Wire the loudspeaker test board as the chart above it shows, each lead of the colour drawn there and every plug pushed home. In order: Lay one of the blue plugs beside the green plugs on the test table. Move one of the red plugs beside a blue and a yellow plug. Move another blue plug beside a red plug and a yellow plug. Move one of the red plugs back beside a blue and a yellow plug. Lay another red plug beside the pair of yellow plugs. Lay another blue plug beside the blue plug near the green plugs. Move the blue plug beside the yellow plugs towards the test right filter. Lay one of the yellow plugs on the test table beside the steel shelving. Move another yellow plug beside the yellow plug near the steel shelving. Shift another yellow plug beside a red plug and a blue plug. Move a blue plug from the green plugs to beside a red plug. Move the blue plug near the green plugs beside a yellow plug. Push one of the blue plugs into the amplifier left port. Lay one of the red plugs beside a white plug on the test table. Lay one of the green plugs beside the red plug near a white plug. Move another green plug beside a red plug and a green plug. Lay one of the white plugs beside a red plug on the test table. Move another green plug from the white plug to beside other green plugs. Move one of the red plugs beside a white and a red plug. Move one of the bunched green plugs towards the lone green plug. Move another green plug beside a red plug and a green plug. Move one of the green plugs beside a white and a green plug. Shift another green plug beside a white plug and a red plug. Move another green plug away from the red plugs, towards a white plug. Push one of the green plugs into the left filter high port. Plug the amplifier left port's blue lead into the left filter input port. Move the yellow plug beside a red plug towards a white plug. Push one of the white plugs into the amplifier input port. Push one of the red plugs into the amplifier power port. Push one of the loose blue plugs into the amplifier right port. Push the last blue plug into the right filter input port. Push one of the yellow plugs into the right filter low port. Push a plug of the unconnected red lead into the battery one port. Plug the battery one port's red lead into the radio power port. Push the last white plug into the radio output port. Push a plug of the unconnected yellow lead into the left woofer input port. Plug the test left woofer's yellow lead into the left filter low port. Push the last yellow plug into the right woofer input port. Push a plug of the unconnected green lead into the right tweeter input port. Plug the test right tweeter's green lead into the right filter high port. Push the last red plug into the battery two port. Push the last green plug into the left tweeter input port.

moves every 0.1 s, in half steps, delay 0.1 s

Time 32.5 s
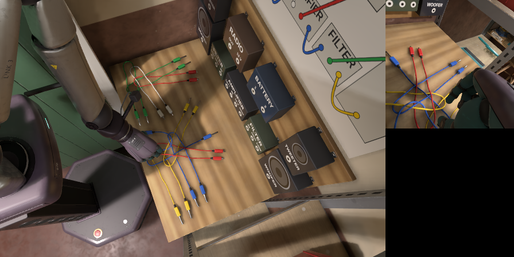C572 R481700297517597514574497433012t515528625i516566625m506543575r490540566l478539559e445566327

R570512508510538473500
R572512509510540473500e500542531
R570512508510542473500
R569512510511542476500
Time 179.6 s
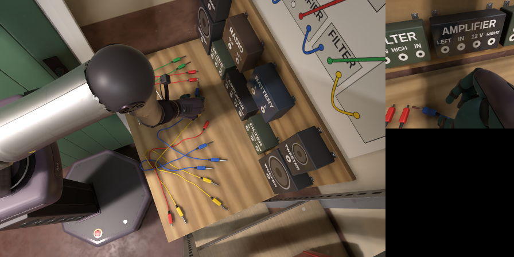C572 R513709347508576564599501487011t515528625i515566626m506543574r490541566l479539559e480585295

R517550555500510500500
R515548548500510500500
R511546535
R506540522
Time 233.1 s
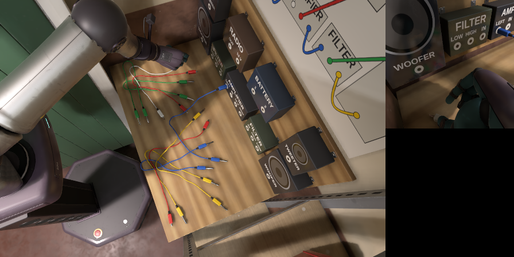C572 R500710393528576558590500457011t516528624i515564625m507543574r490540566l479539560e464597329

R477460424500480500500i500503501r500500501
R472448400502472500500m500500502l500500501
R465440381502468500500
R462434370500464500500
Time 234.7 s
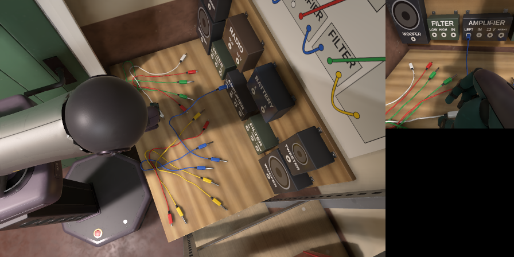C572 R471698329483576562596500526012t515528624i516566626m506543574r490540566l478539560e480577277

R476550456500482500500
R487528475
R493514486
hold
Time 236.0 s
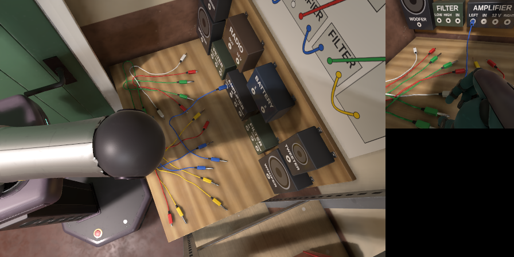C572 R467707322477576560593500536012t515528624i516566626m506543574r490540566l478539560e485588270

hold
R497506505i499499499
R497512516
R497526534500498500500t501504500i501495499m500500499r500500499l501500499
R498536549t500499500i500501500m499500500r499500500l501500500
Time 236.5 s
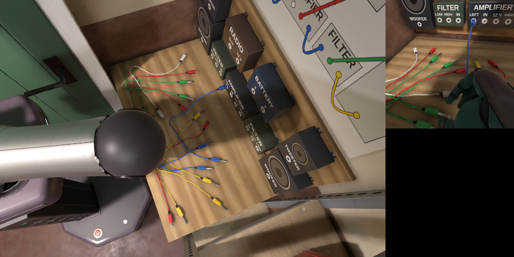C572 R467707323477576560593500536011t515528624i515564625m506543574r490540566l478539560e485589271

R498546559t501505499i501496499m500500499r500500499l500500499
R496550558500498500500t500499500i499502500m500500501r500500501l500500501
R496550550t500505499i500496499m500500499r500500499l500500499
R494546538t501509498i501492498m500500497r500500497l500500497
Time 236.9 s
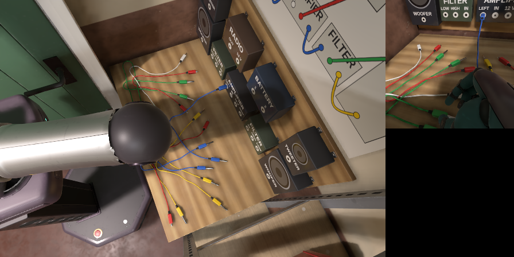C572 R467714331476576560593500537007t515531623i516562624m506543574r490540566l479539559e487596277

R495540524t501512497i502489497l501500497
R495532513t500496502i499505502m500500501r500500502l500500501
R497524505r500500502l500500502
R498518500t498489503r500500502
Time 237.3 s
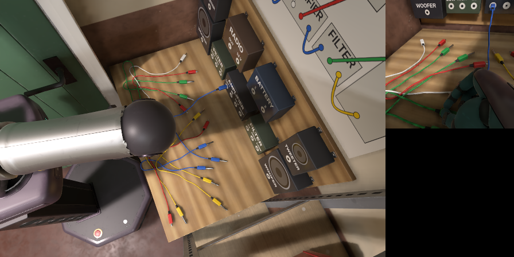C572 R466720336476576560593500537000t517539622i517555623m506543572r490540563l479539557e488604281

Rt496500501i500497500r500500501l500500501
Rt496499500
Rt499501500i500495500
Ri501496500
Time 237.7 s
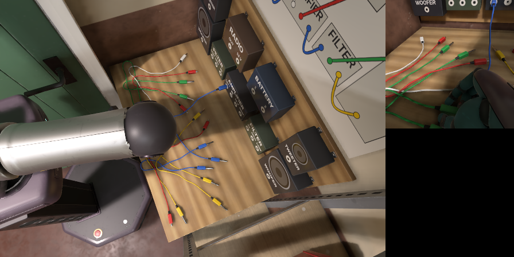C572 R466722337476576560593500537005t516532625i516560625m506543574r490540566l478539559e488606281

Ri501495500
Ri501494500
Rt499505499i500496499
Rt499513496i501489495m500500498r500500498l501500498
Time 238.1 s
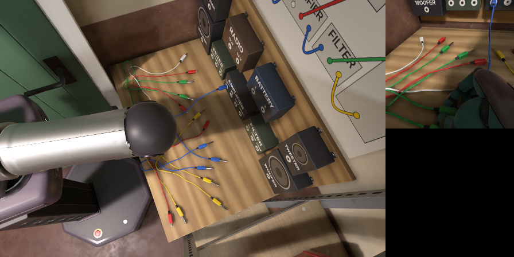C572 R466723337476576560593500537004t517532625i516557626m506543574r490540566l478539559e488606281

R496502499t501521492i503482491m500500497r500500497
Rt501522492i504481491m500500497l501500497
R498498500m500500497r500500497
R498494500t500520493i500480491m500500497r500500497l501500497
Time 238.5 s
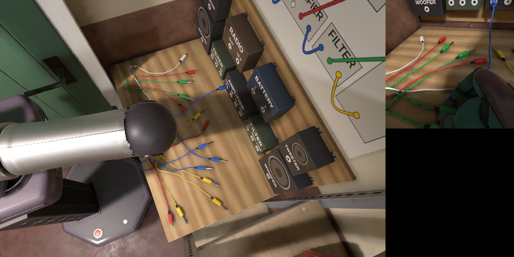C572 R466723337476576560593500537001t517534624i520556625m506543571r490540564l479539557e488606282

R500486498t501520493m500500497r500500497
R501476496t504520493i493481491m500500497r500500497l500500498
R501468494t506517494i497483492m500500497r500500497l500500498
R499466494t507510497i498489496m500500497l500500498
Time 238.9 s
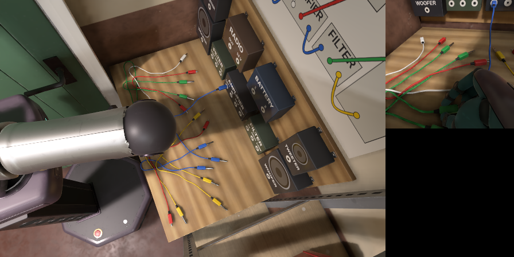C572 R466721337476576560593500537000t513535624i520556625m506544568r490540560l479539554e488604281

R499472494t506509497i500492497m500500497r500501498l500501498
Rt502509497
Rm500501498
Rt499509498r499501499l500501499
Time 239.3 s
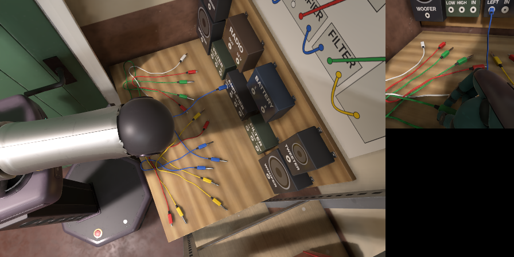C572 R466717336476576560593500537001t519534624i516557625m506544564r490541558l479540552e487600280

hold
hold
R505492505500494500500r500502499l500501500
R511486515500488500500
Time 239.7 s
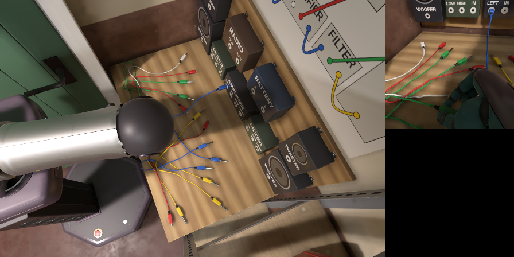C572 R466717336476576560593500537002t518534624i516557625m506545563r490541557l478541551e487600280

R520478531500476500500
R528472543500464500500e483446511
R532472552500456500500
R534474554500450500500
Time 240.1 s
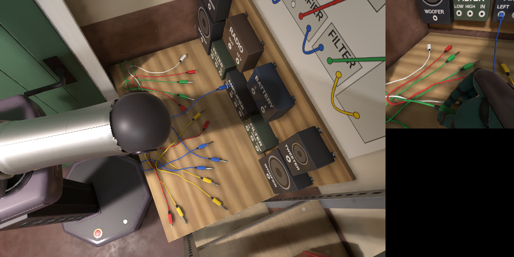C572 R469714340470576557589500546002t518534624i516557625m506545563r490543556l478542551e486594281

R534480554500448500500t499511496i502489496
R534486552500446500500t499510497i502490497
R535494546498448498500t499512496i502488496
R536500544498448498500t500514495i503485494
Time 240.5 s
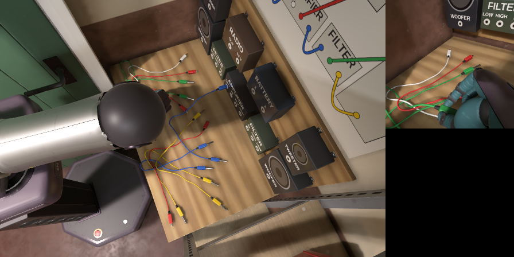C572 R473711348455576547573500569002t518534624i516557625m506545563r490543556l478542551e484589281

R537506540498448498500t500509498i501490497
R539512539500446500500
R541518539500446500500t500510497i501490496
R543524540500446500500t501509497
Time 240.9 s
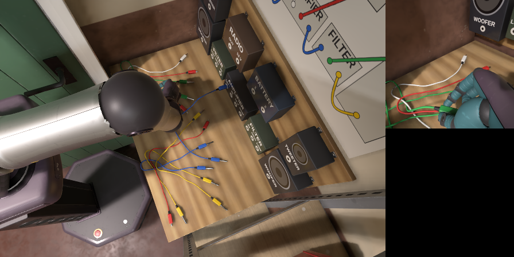C572 R479711355444576533551500586002t517534625i516557626m506545563r490543556l478542551e484591288

R545532540498450500500t501510496
R543538538498454500500t501512496i502488496
R539540528498464500500t501515495i502486495
R533540517500476500500t501517495i502484494
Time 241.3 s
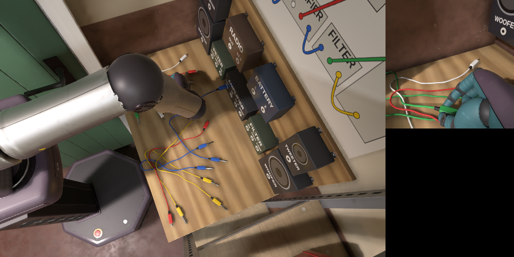C572 R486716361438576516525500597002t517534624i516557625m506545563r490543556l478542551e482600301

R525532507t501519493i503482492
R518522502500494500500t501515495i503485494
R509512498t500505499i501495499
Rt500498500i500501500
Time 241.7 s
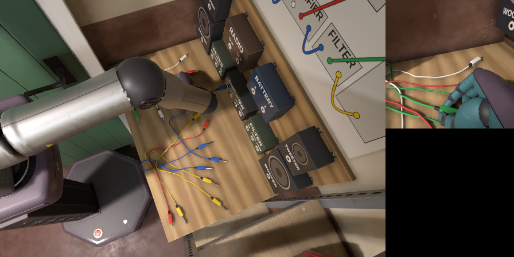C572 R491722363436576509515501599001t517534624i516556625m506545563r490543556l478542551e482610306

Rt500496500i499503500
R500500498t500495500i499505500
Rt500493500i499509500m500501503r500498503l501498502
Rt499496500i499510500m500499504r500497504l500499503
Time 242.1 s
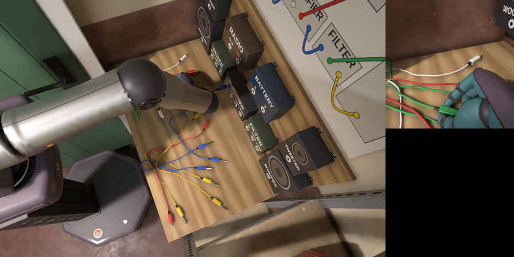C572 R491723363436576508514501599006t516530624i516559625m506545563r490543556l478542551e482611306

Rt499499500i499509500m500499508r500499505l501498505
R498498498t499501500i499507500m500500505r500499503
R498490498m500501504r500500502l500500502
R500480498t499502500m500500504r500499505l500499504
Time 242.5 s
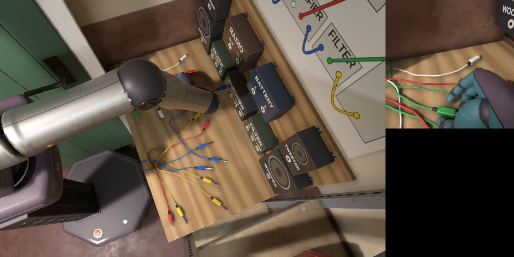C572 R491723363436576509514501599014t516527624i515568625m507544570r490541561l479540556e482611306

R504458499t500506499i501494499m500499503r500500503l500500503
R509438498t501512497i502487498m500499499r500501500l501500500
R513432497t500498500i500497500m500500501r500500501l501500501
R511440496t499500500i500499500r500500501l500500501
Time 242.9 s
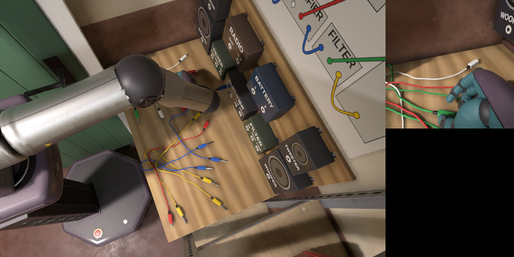C572 R492718363436576509514501599006t516533623i516565624m507543573r490540564l479539559e481607306

R509460496t499492502i499504502r500500502
Ri499502501r500500501
hold
hold
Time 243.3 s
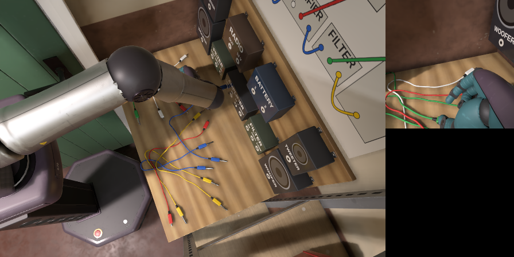C572 R494711362436576509514501599011t515529624i515566626m507544574r490540566l478539560e480601306

hold
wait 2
R499496494500504500500
R500494488500510500500
R505490476500520498500e506472469
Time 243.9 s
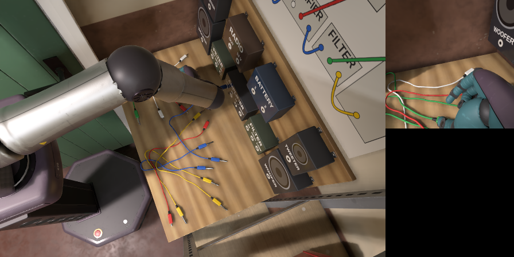C572 R494710362436576509515501599013t515527625i515566626m507544574r490540566l478539560e480601306

R507486465498530498500
R510482453498540498500
R511478447496546497500
R510478441496550497500
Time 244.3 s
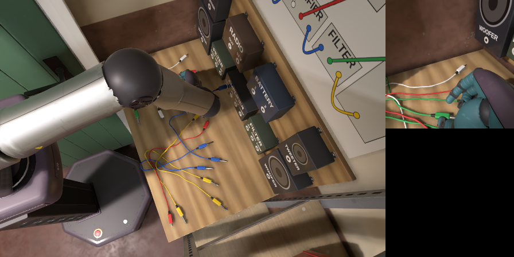C572 R495708358439577519531501595013t515527625i515566626m507544574r490540566l478539560e481595301

R510478441496552497500
R510478441498552498500
R510478441498554498500
R509478445498554498500e497460424
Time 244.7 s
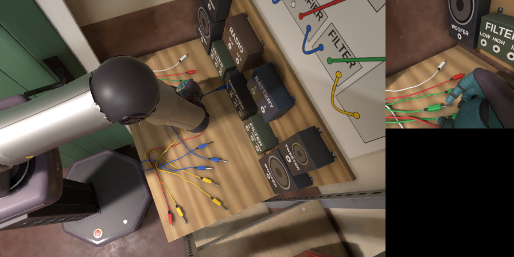C572 R498705349448578534556502583013t515527625i515566626m507544574r490540566l478539560e482586290

R509480445498554498500e495462425
R507480446498552500500
R507480448498552500500
R506482450498552500500
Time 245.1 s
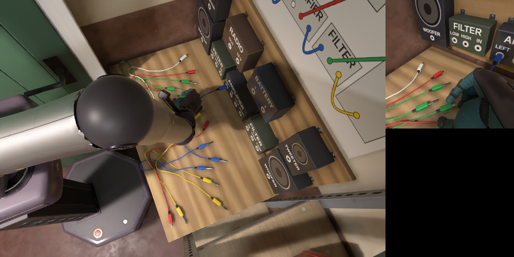C572 R500702342460579547577502563013t515527625i515566626m507544574r490540566l478539560e481580279

R506484452498554500500
R506486452500554500500
R508486453500554502500
R507488455500554502500
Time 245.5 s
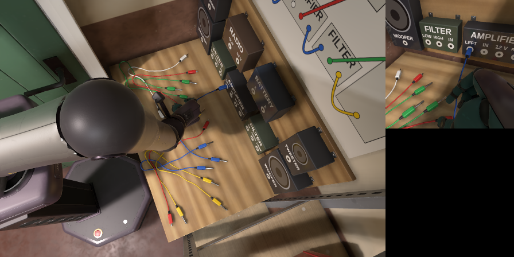C572 R502699335475579556592502539013t515527625i515566626m507544574r490540566l478539560e479575275

R507488458498554502500
R504490460498554502500
R505488464498554500500
R503490466500554502500
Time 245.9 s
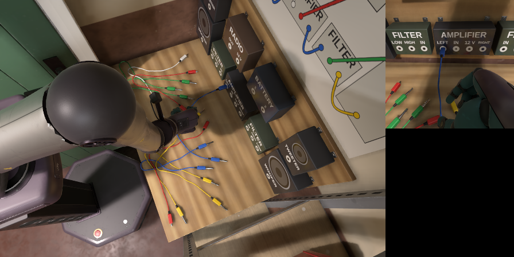C572 R504698329491579560599503511013t515527625i515566626m507544574r490540566l478539560e476572278

R503492466500554502500
R499494467500554502500
R496496469498554502500
R494498472498554502500
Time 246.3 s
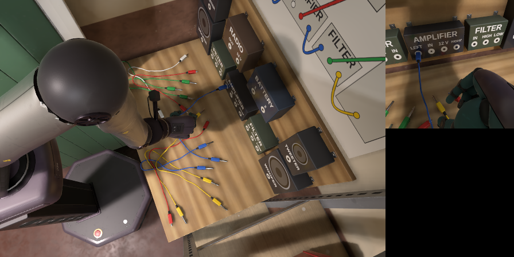C572 R505696324507579560598505482013t515527625i515566626m507544574r490540566l478539560e474569284

R489500475498554502500
R487502485498554502500
R485502495498554502500
R484504509498554502500
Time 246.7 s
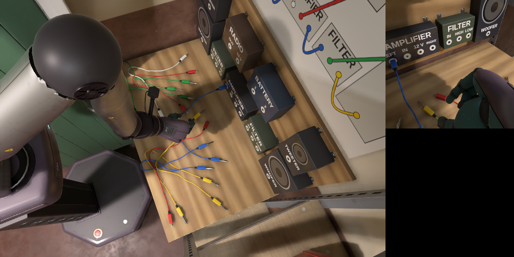C572 R504696320523580555589505455013t515527625i515566626m507544574r490540566l478539560e472569293

R481506521498554500500
R481508531498554500500
R481508535496554499500
R480508539496554499500
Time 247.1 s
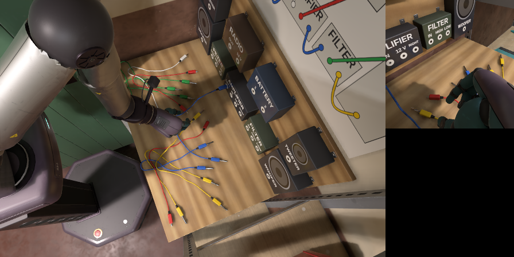C572 R502698323538581545573505431013t515527625i515566626m507544574r490540566l478539560e468570304

R480508539496554499500
R477510540498554500500
R477512540498554500500t500503500i500498500
R479512543498554498500t501507499i501494499r500500499l501500499
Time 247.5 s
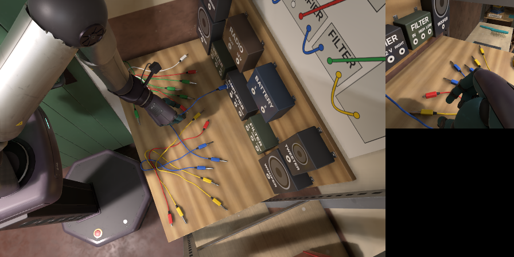C572 R500699329550581531550503413013t515527625i515566626m507544574r490540566l478539560e464573314

R479514545498554498500t500506500i500494500r499500500l501500500
R480512545498554498500t500504499i500497499r499500500
R479514545498554498500t500508498i501492498m500500498r500500498l500500499
R479514543496554497500t500504500i501495500m499500500r501500500l500499500
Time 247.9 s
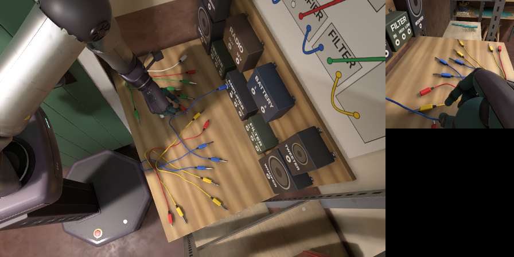C572 R498701335558580515523501403003t515534624i516561625m507544574r489540566l479539559e463579321

R480514545497554495500t500502501i500498501l500500501
R480514545499554496500t500498501r500500501l500500501
R482514547499552496500t501506498i501494498m500500499l500500499
R482514545499552496500t500501500i500499500m500500501l501500500
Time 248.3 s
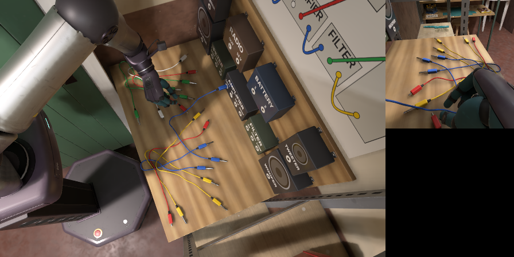C572 R495703342561579496494500400000t515537624i516557625m506544574r490540566l479539560e463588326

R482514545499552494500t500506498i501494498m500500499r500500499l500500499
R483514541499548494500t500509497i501491497m500500497r500500497l501500497
R486512538499544494500t499498501i499502501m500500501r500500501l500500501
R490508529501534496500l500500501
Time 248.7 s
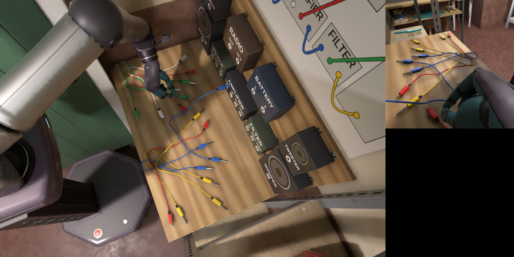C572 R492705348560577479467499406000t515541623i517552624m506544572r490540564l479539558e462598331

R492506519501524496500m500500502r500500502
R496502509i500501500
hold
R498500500500502500500
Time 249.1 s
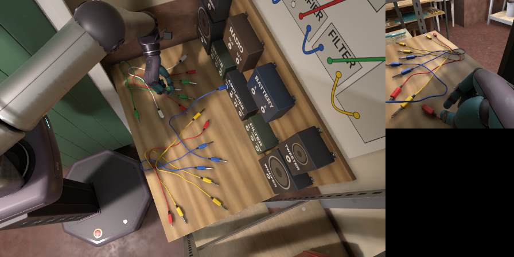C572 R491707352558576471455500411000t515538625i516556625m506544574r490540566l479539559e461605334

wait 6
R501498496
hold
hold
R502502492t500497500i499504500
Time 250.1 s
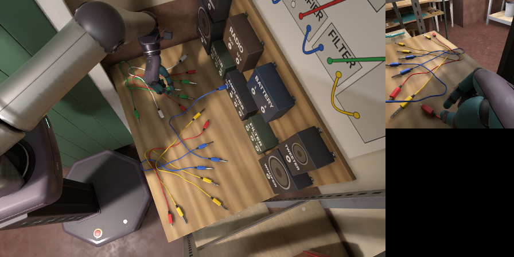C572 R491707352557576471454500411000t515537625i516556625m506544574r490540566l479539559e461605334

R506506489t500494500i499506500
R512514482500498500500t500493500i499507500
R519520475500496500500
R525526468500494500500t500494500i499506500
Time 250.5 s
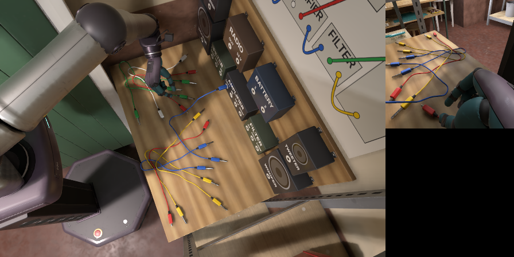C572 R492708350558576471455500411006t514532625i515561625m506544574r490540566l479539559e462606333

R527530467502492500500i500506500
R527532467t501496500
R527532469500494500500
R525532470500496500500
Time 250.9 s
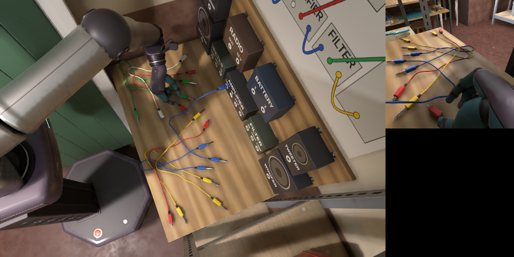C572 R497713346558577473458500409014t515527625i516567625m506544574r490540566l479539559e464607332

R523530476500496500500
R520530482
R515530487
R510528492
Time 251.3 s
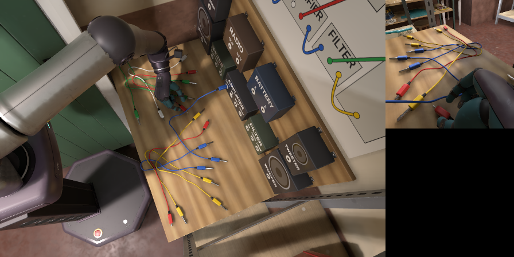C572 R500718342559577474460500409014t515526625i516567625m506544574r490540566l479539559e466611330

R507524495
R503520496
R501514496
hold
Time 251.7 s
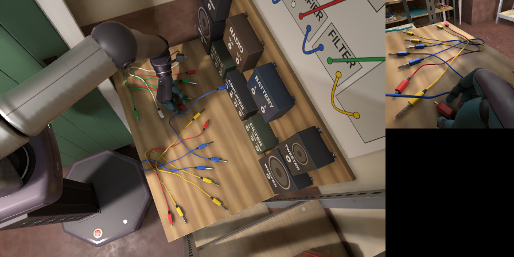C572 R502722342559577474460500408014t515526625i516567625m506544574r490540566l479539559e466615330

hold
R498502498
Rt499506500i499496500
hold
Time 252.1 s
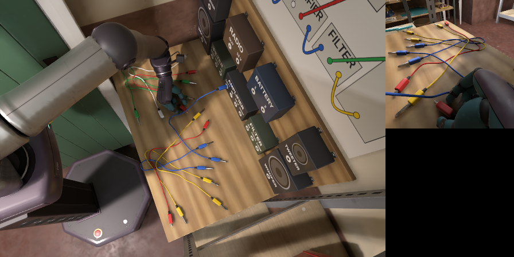C572 R502723342559577474460500408014t516526625i516567625m506544574r490540566l479539559e466616330

Rt499506500i500496500
Rt499506499i501495500
Rt499505500
Rt499505500i500495500
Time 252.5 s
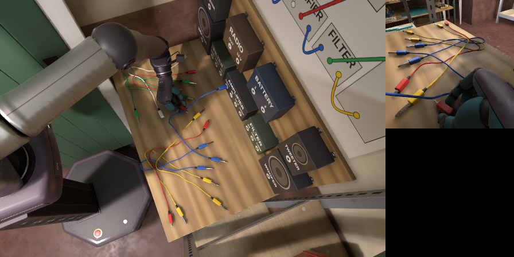C572 R502723342559576474460500408006t516532625i516562625m506543574r490540566l479539559e466616330

Rt499504500i500495500
Rt499502499i500499499
Rt499510497i501492497m500500499r500500499l500500499
Rt500518493i502485494m500500497r500500497l501500497
